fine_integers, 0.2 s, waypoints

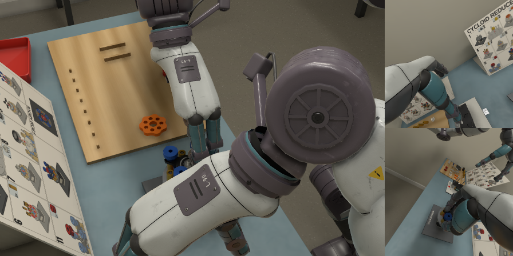R 602 10 931, -1 0 -100, 11 99 0, 30, tips 22 32 153, 34 83 154, 9 81 152. L 733 276 1048, 0 0 -100, -100 0 0, 119, tips 22 14 152, 30 -130 154, 6 -130 154. Camera 824 529 1538, -27 -65 -72, -93 37 1
60189,993,93123,-1748,-31292,-2,2981,2232,3207,15329,3373,8335,15416,925,8122,15240,73341,27554,104787,-22204,22208,3,11900,2155,1364,15191,2990,-12960,15360,581,-13011,15448

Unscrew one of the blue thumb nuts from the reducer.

60420,1513,93338,-1733,-31292,-1993,3584,2147,3295,15330,3344,8461,15453,925,9522,15740,73414,27637,104705,-22210,22210,13,11900,2155,1364,15191,2991,-12960,15360,581,-13011,15448
